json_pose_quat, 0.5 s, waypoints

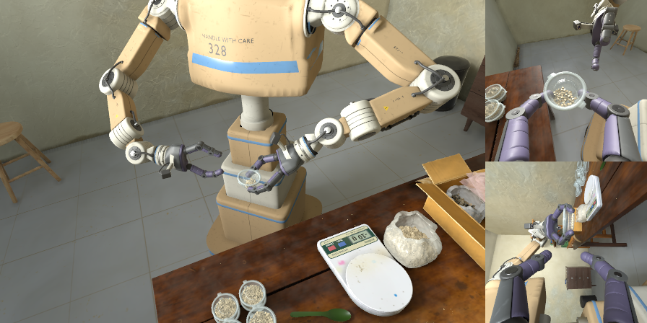R 362 39 909, -20 98 -8, 2 -8 -100, 46, tips 0 -31 146, 0 31 147. L 382 150 893, 42 -75 -51, -87 -49 0, 38, tips 0 27 145, 0 -28 146. Camera 897 426 1458, -66 -38 -65, -42 90 -10
{"right": {"position": [0.362, 0.039, 0.909], "rotation": [0.675, -0.731, -0.076, 0.068], "gripper": 0.046, "thumb": [0.000, -0.031, 0.146], "index": [0.000, 0.031, 0.147]}, "left": {"position": [0.382, 0.150, 0.893], "rotation": [0.251, 0.751, -0.437, 0.427], "gripper": 0.038, "thumb": [0.000, 0.027, 0.145], "index": [0.000, -0.028, 0.146]}}

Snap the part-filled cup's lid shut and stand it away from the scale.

{"right": {"position": [0.371, -0.004, 0.912], "rotation": [0.675, -0.730, -0.077, 0.070], "index": [0.000, 0.032, 0.146]}, "left": {"position": [0.434, 0.153, 0.879], "rotation": [0.160, 0.822, -0.286, 0.466], "gripper": 0.023, "thumb": [0.000, 0.018, 0.143], "index": [0.000, -0.015, 0.143]}}
